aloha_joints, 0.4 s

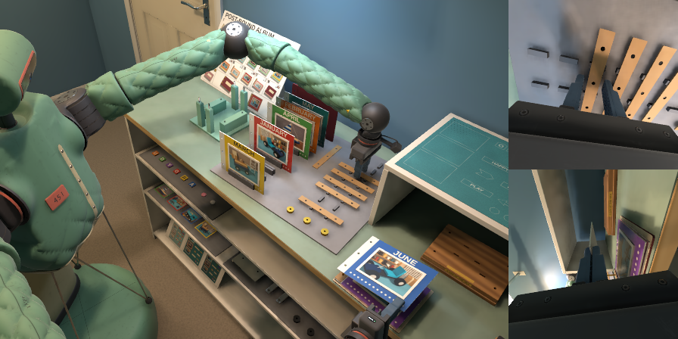R joints 102 38 -123 78 -118 -30 120, 1046 -146 896, 58 82 0, 13 -9 -99, 1. L joints 112 36 -124 71 -66 77 -4, 963 349 848, 0 0 -100, -51 -86 0, 31. Torso joints 461. Base. Camera 822 -704 1758, -14 73 -67, 98 20 1
[1.960, 0.635, -2.171, 1.244, -1.156, 1.340, -0.070, 0.28, 1.785, 0.661, -2.142, 1.365, -2.061, -0.523, 2.095, 0.01, 0.461, 0.000, 0.000, 0.000]

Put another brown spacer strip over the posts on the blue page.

[1.956, 0.635, -2.171, 1.245, -1.158, 1.335, -0.069, 0.28, 1.775, 0.660, -2.141, 1.361, -2.060, -0.526, 2.089, 0.00, 0.461, 0.000, 0.000, 0.000]
